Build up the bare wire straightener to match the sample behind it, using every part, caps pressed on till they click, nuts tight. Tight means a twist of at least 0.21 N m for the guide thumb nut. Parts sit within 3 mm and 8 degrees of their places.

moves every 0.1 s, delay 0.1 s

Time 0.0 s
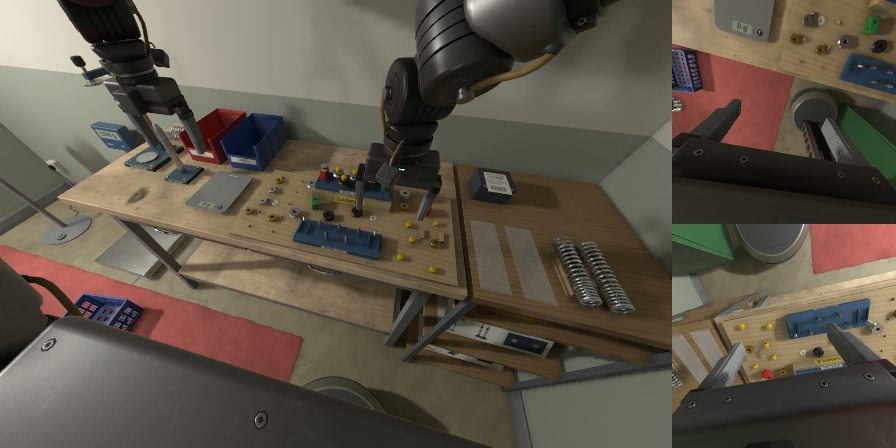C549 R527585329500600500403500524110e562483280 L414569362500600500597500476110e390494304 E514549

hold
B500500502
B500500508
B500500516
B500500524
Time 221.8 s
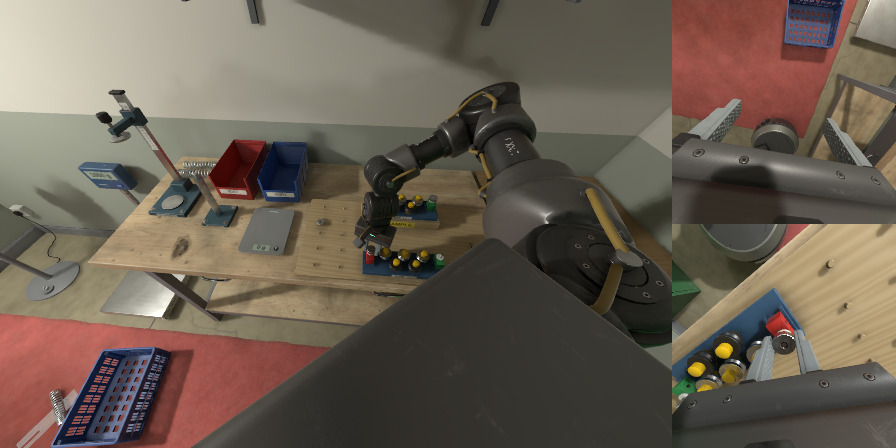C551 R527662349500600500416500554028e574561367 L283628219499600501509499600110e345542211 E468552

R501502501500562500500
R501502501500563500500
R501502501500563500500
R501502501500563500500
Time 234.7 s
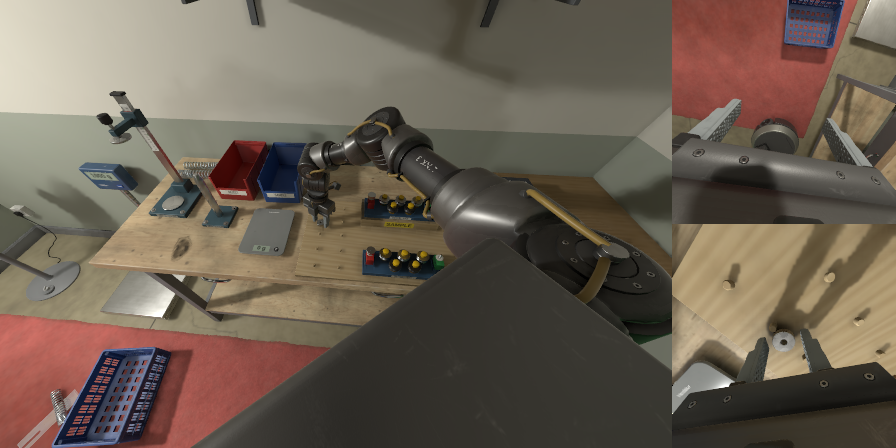C551 R484675390500600500582500443044e523573366 L283629219499600501509499600110e345543211 E468552

hold
R499504503499500499474
R499503503
hold
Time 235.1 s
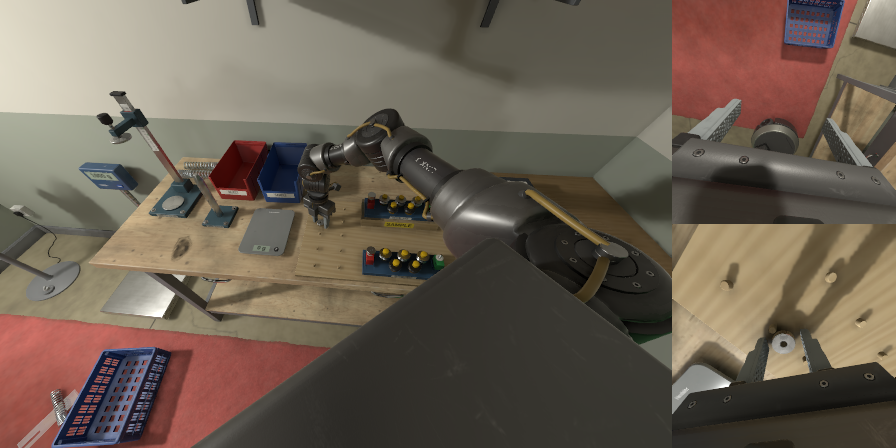C551 R484676390500600500582499443038e523573365 L283629219499600501509499600110e345543211 E468552

R499503504500500500500
hold
R499503503
hold
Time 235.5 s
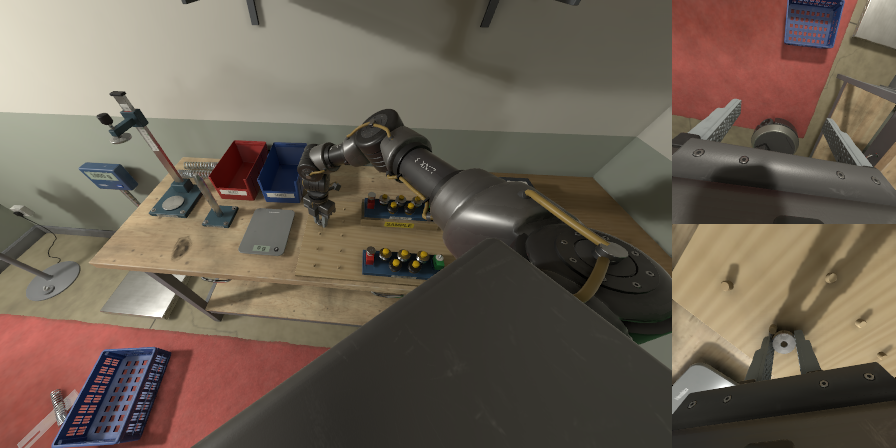C551 R484676390500600500582500443029e523573366 L283629219499600501509499600110e345543211 E468552

hold
hold
R502492501
R508482498500497500500
R522479492500490500500
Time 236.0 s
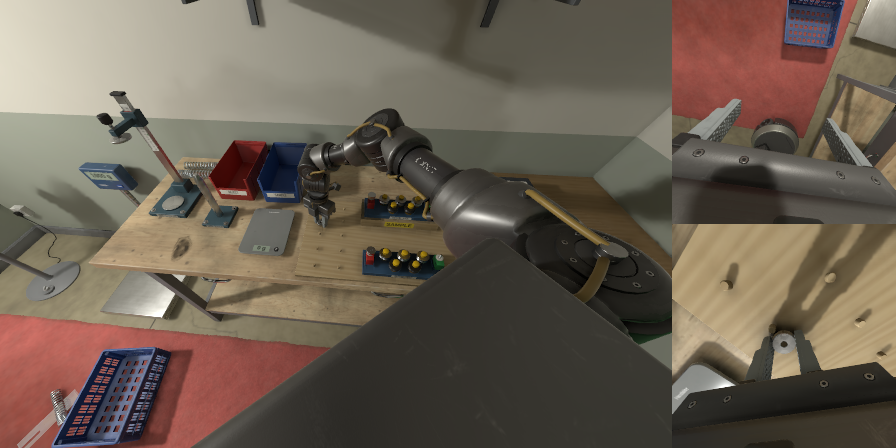C551 R485673389500600500582500443029e526570367 L283629219499600501509499600110e345543211 E468552

R536485485499484500500
R545490481499480499500
R548492480499478499500
R546493480499478500500
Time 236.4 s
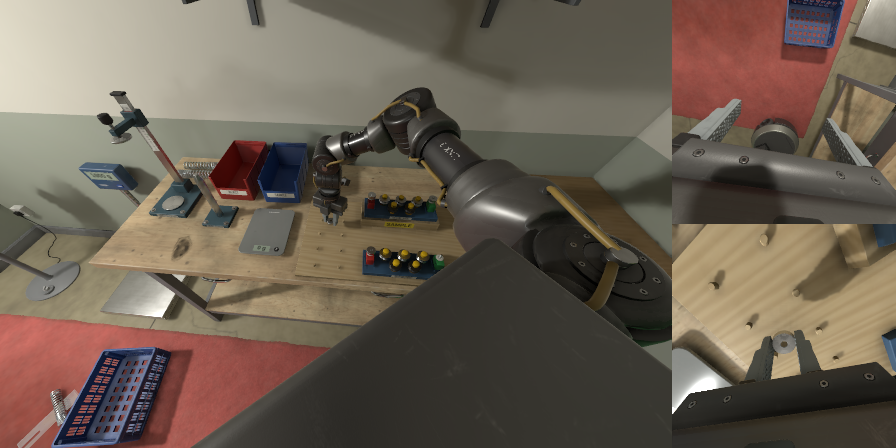C551 R498667383500600500592500462029e544562370 L283629219499600501509499600110e345543211 E468552

R546494480499478500500e564487499
R546495480499479500500e568496494
R547494481500479499500
R547495481500479499500
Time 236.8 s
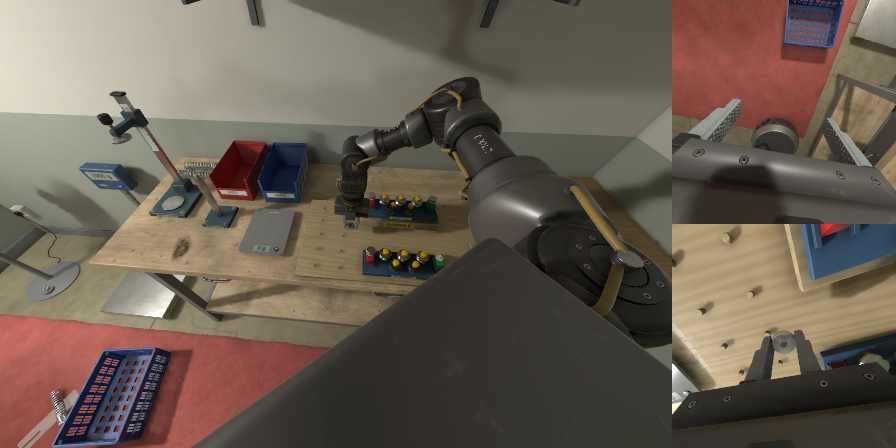C551 R515664376500600500599500487029e560560370 L283629219499600501509499600110e345543211 E468552

R547494480499478499500
R546495479499478500500e563495480 Le501487479
R546495480499479500500e566499475
R547496480500479500500
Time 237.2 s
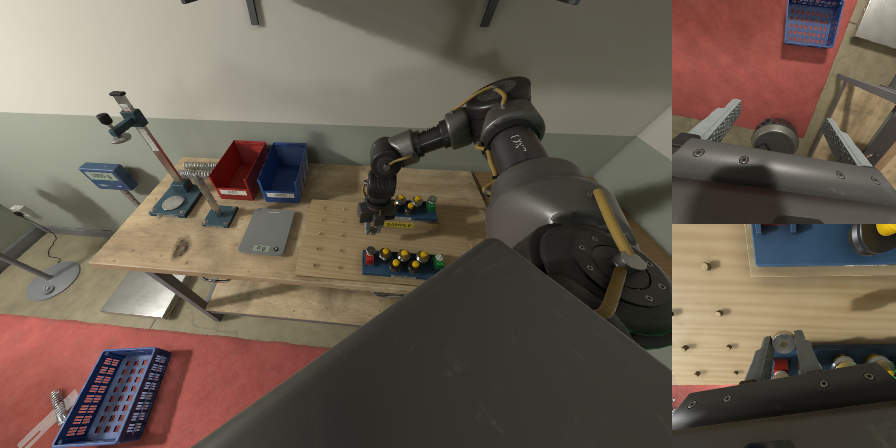C551 R535661366500600500598500519029e584559364 L283629219499600501509499600110e345543211 E468552

R548496480500478500500
R547495480500478499500
R548496480499478499500
R546496480499479499500
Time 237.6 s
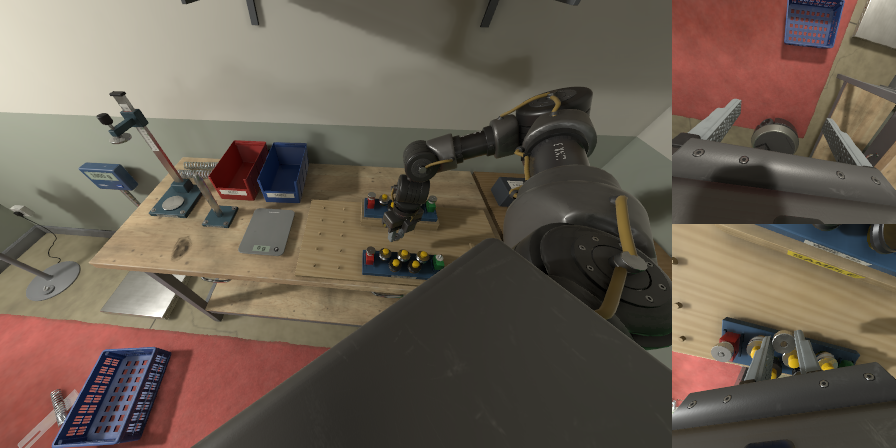C551 R551658359500600501590499544029e599559356 L283629219499600501509499600110e345543211 E468552

R546496480499479500500
R547497479500479500500
R547498479500479500500
R543501481500481499500
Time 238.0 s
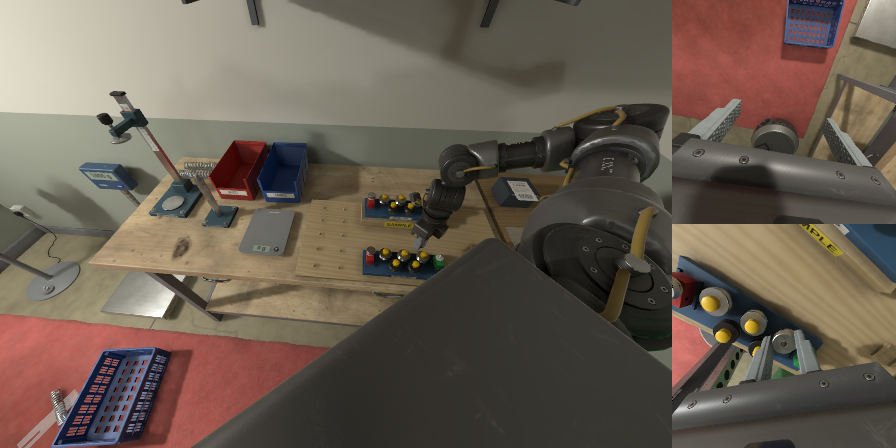C551 R569656351500600500574500567029e618559341 L283629219499600501509499600110e345543211 E468552

R536504485500485499500
R521506492500491499500
R508507498
R500505501499499500500
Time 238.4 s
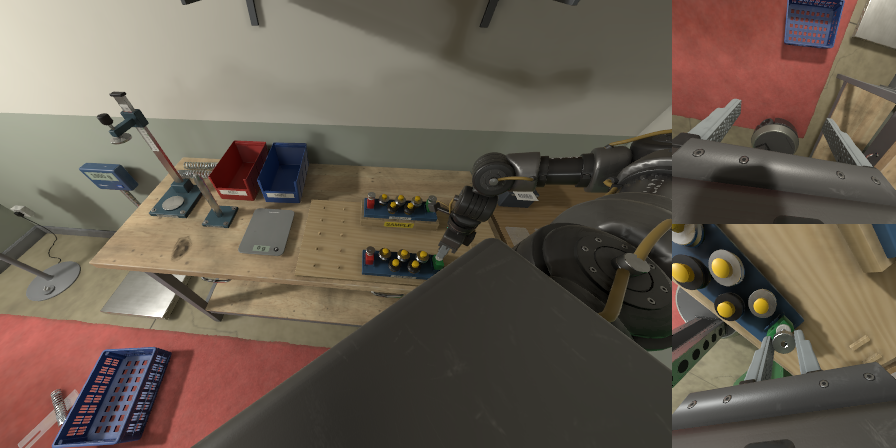C551 R583657345501600501558499582029e629561327 L283629219498600501509499600110e345543212 E468552

hold
hold
hold
hold
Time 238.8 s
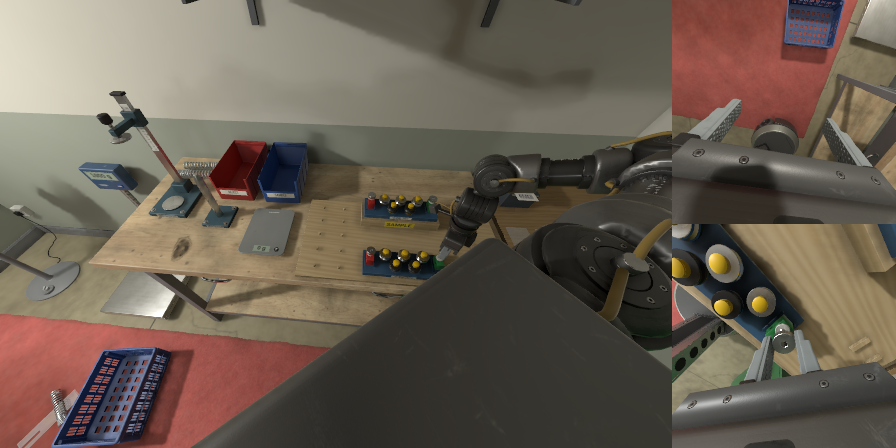C551 R584657344501600500558499582029e629561326 L283629219499600501509499600110e345543211 E468552

hold
hold
hold
hold
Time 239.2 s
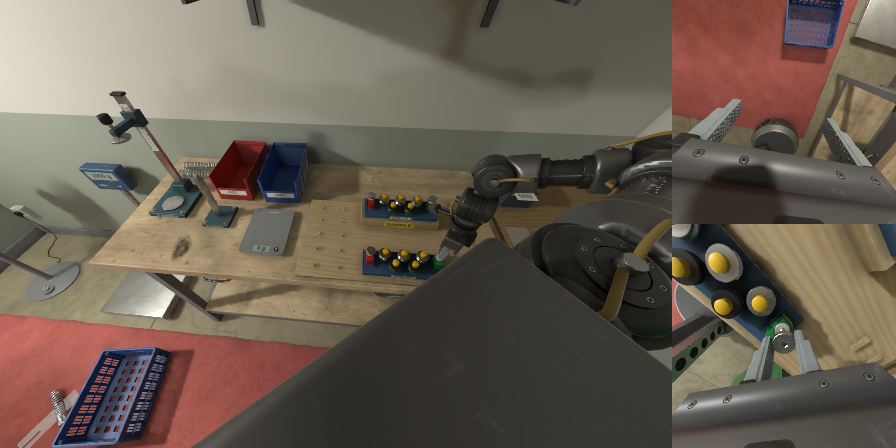C551 R584657344501600500558499582029e629561326 L283629219499600501509499600110e345543211 E468552

hold
R499502501
R498502501
R497503501
hold
R498505501
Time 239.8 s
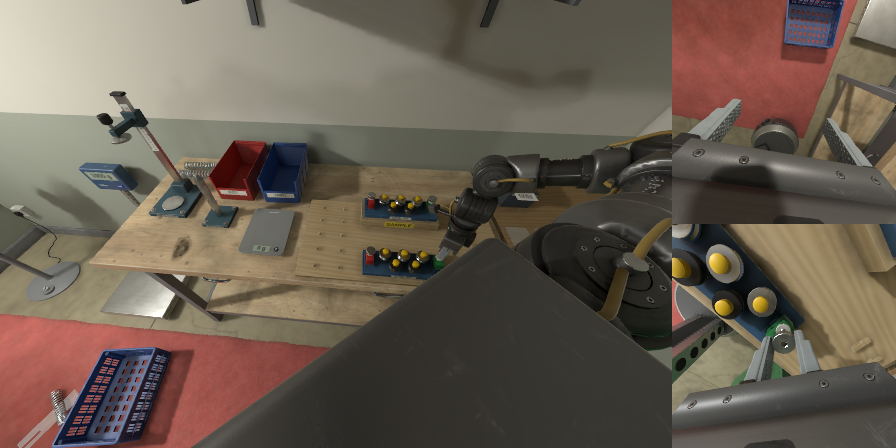C551 R583658344501600500558499582029e629561327 L283629219499600501509499600110e345543211 E468552

R499506501
R500508501
R500508502
R499508502
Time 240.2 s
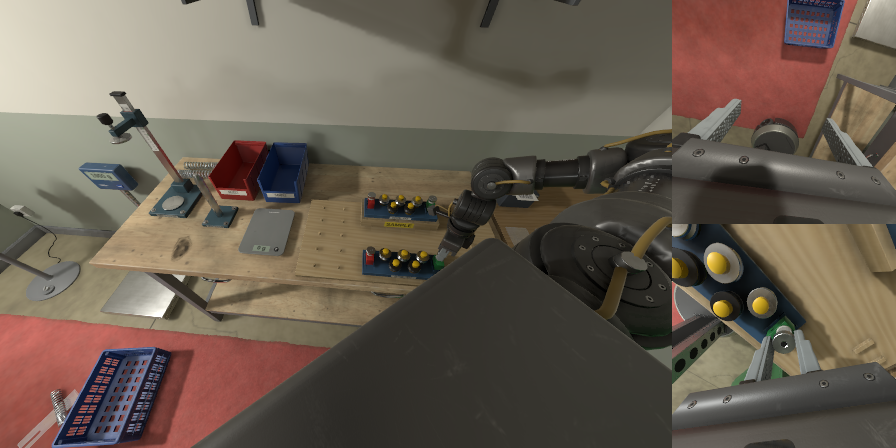C551 R583660344501600500558499582029e628561328 L283629219499600501509499600110e345543211 E468552

R499507501
hold
R499504501
R499501501
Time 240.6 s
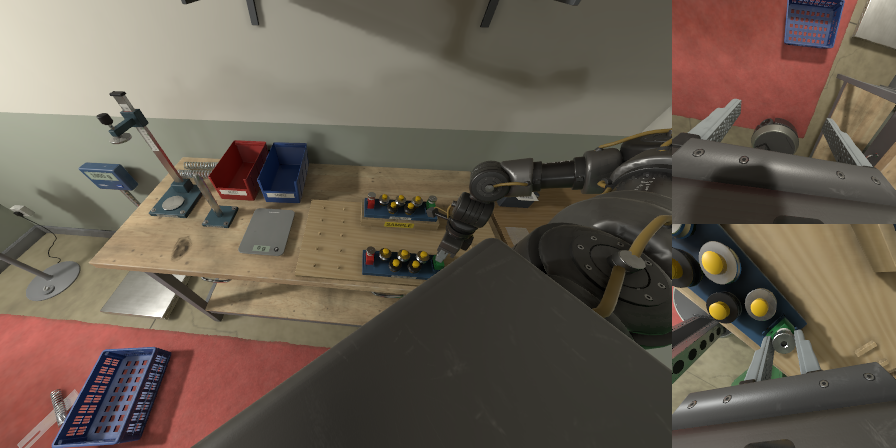C551 R583661344501600500558499582029e628561329 L283629219499600501509499600110e345543211 E468552

hold
hold
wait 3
R500501501500523500500
R500501501500545500500
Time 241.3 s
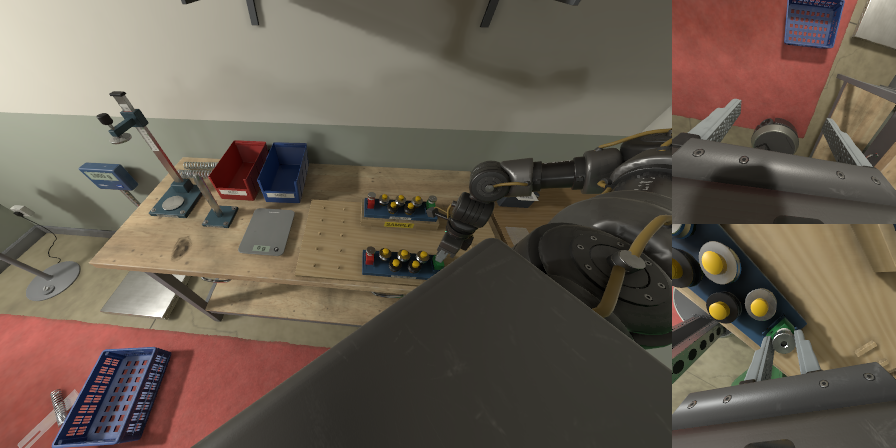C551 R583661344501600500559499581029e627561328 L283629219499600501509499600110e345543211 E468552

R500501501500559500500
R500501501500560500500
R500501501500560500500
R500501501500560500500
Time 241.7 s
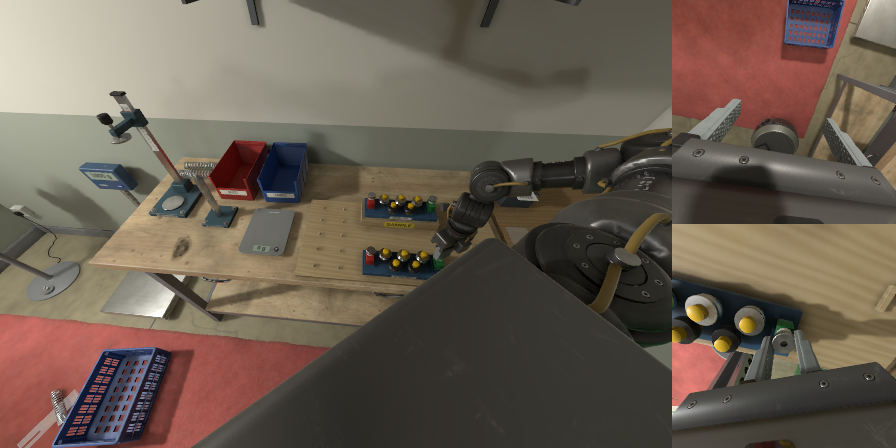C551 R583661344501600500596499528029e628561328 L283629219499600501509499600110e345543211 E468552

R500501501500560500500e513502478
R500501501500560500500
R500501501500561500500
R500501501500561500500
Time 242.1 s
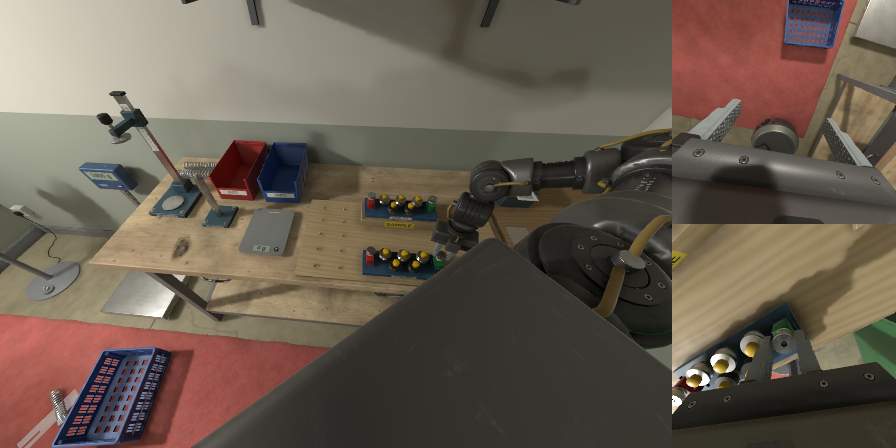C551 R583661344501600499588499452029e628561328 L283629219499600501509499600110e345543211 E468552

R500501501500560500500
R500501501500560500500
R500501501500560500500
R500501501500560500500
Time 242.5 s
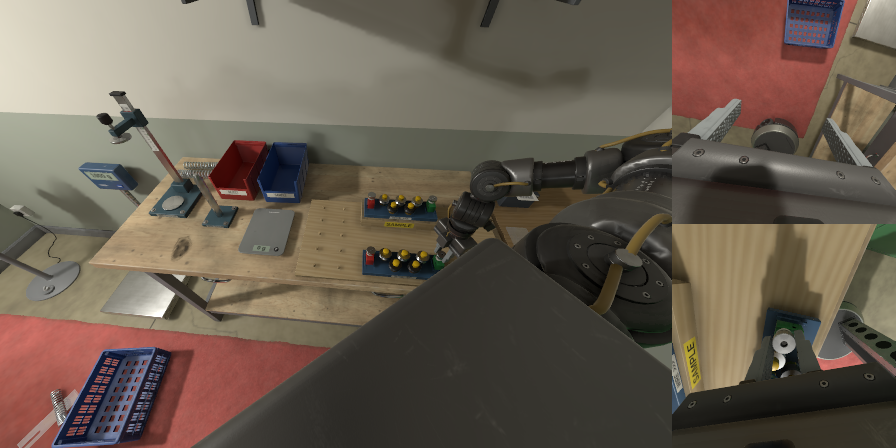C551 R583661344500600499516499401029e628561328 L283629219499600501509499600110e345543211 E468552

R500501500500560500500
R500501500500560500500
R500501500500560500500
R500501500500560500500
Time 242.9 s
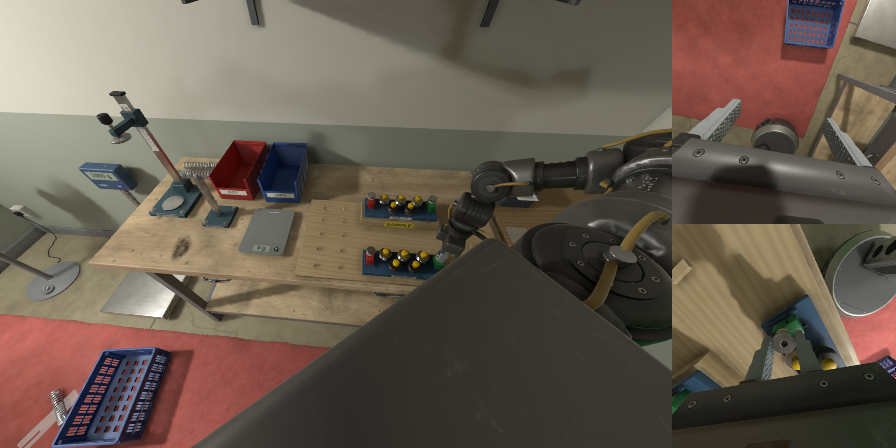C551 R583662344499600500441499420029e628561328 L283629219499600501509499600110e345543211 E468552

R500501500500560500500
R499501501500560500500e511499481
R499501501500560500500
R499501501500557500500
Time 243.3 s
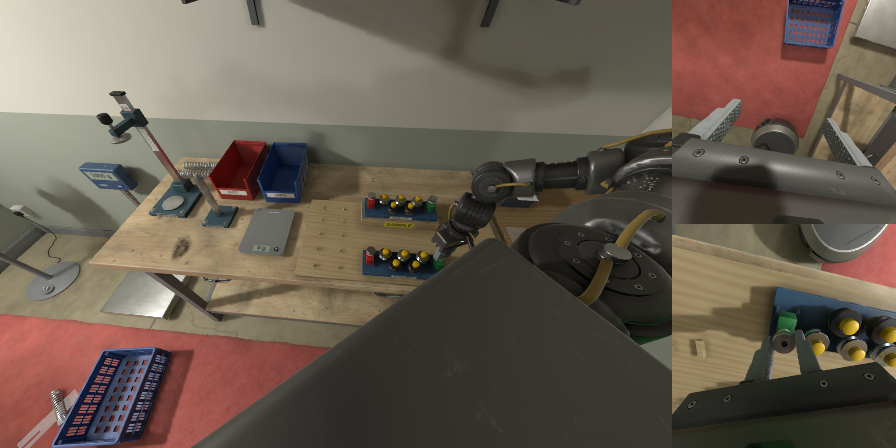C551 R583662344499600500403499477029e628561327 L283629219499600501509499600110e345543211 E468552

R499501501500538500500
R499501501500517500500
hold
hold
